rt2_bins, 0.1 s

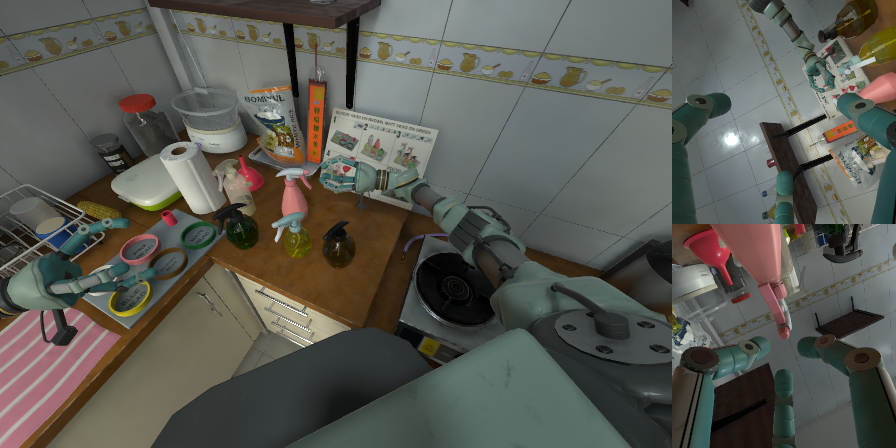R 675 -234 197, 52 85 0, -55 34 76, 29, tips 0 -23 146, 19 11 146, -19 11 146. L 468 207 299, 9 -100 0, 0 0 -100, 103, tips 0 60 146, 51 -30 147, -52 -29 147. Base. Head -22 49. Camera 99 -29 673, 61 -25 -75, -38 -92 0

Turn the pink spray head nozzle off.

0 129 129 128 129 128 128 202 128 128 128 128 128 128 128 128 128 128 128 128 128 128 128 71 128 128 128 128 128 128 128 128 128 128 128 128 128 128
